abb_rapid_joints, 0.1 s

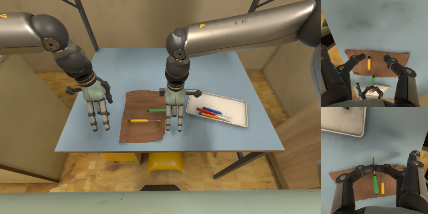R joints 105 18 -112 104 -70 14 -3, 468 -58 49, -8 -1 -100, -100 3 8, 0, tips 0 -9 129, 23 87 141, 0 5 131, -23 82 143. L joints 116 49 -118 119 -67 13 -21, 465 208 93, 0 -14 -99, 100 0 0, 43, tips 0 32 145, 23 -103 129, 0 -29 147, -23 -103 129. Torso joints 678. Base. Camera 128 1 573, 57 -1 -82, -1 -100 0
T_ROB_R: MoveAbsJ [105.3,17.6,-112.2,104.2,-70.4,14.2,-2.8], vmax, fine, tool0;
T_ROB_R: g_MoveTo 0.0;
T_ROB_R: Set_thumb [0.0,-9.1,128.9];
T_ROB_R: Set_index [23.0,87.4,141.0];
T_ROB_R: Set_middle [0.0,5.4,130.5];
T_ROB_R: Set_ring [-23.0,82.2,143.3];
T_ROB_L: MoveAbsJ [115.7,48.7,-117.9,119.4,-67.1,13.5,-20.7], vmax, fine, tool0;
T_ROB_L: g_MoveTo 43.5;
T_ROB_L: Set_thumb [0.0,31.7,145.0];
T_ROB_L: Set_index [23.0,-102.7,128.9];
T_ROB_L: Set_middle [0.0,-29.5,146.6];
T_ROB_L: Set_ring [-23.0,-102.7,129.0];
Set_torso [677.7];
Set_base [0.0,0.0,0.0];

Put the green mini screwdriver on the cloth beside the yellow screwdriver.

T_ROB_R: MoveAbsJ [104.6,11.5,-111.5,101.1,-69.5,14.9,-0.9], vmax, fine, tool0;
T_ROB_R: Set_thumb [0.0,-6.1,127.2];
T_ROB_R: Set_index [23.0,91.4,138.1];
T_ROB_R: Set_middle [0.0,0.2,128.0];
T_ROB_R: Set_ring [-23.0,82.1,143.4];
T_ROB_L: MoveAbsJ [115.9,48.8,-117.7,119.4,-67.3,13.8,-20.7], vmax, fine, tool0;
T_ROB_L: g_MoveTo 43.9;
T_ROB_L: Set_thumb [0.0,31.4,145.4];
T_ROB_L: Set_index [23.0,-102.0,129.6];
T_ROB_L: Set_middle [0.0,-29.7,146.9];
T_ROB_L: Set_ring [-23.0,-102.9,129.5];
Set_torso [675.0];
